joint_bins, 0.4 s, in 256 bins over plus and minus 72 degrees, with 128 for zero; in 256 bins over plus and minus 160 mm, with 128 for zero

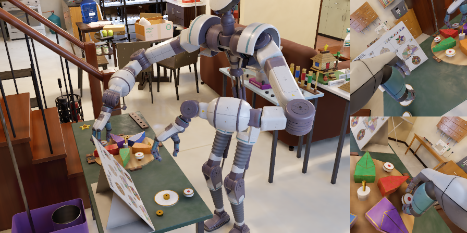R joints 52 60 -60 100 48 -45 28, 684 -333 852, 1 0 -100, 96 27 1, 40, tips 21 27 153, 31 86 155, 5 88 155. L joints 64 56 -67 120 45 -62 40, 614 161 966, 0 0 -100, -91 42 0, 54, tips 21 -20 153, 30 -95 154, 6 -95 155. Torso joints 548. Camera 1435 1262 1819, -56 -70 -43, -77 64 -3

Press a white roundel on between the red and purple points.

128 128 128 128 128 127 128 124 128 119 128 127 139 128 128 137 128 128 128 128 128 128 128 128 116 128 128 128 128 128 128 128 128 128 128
